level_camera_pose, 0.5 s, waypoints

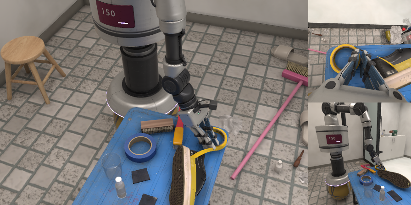R 139 949 745, 43 85 -32, -60 0 -80, 10. Camera 986, -4 71 71, 100 5 0
R535737436543585468440500420010

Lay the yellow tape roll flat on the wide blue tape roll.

R533732437542585468440500420007
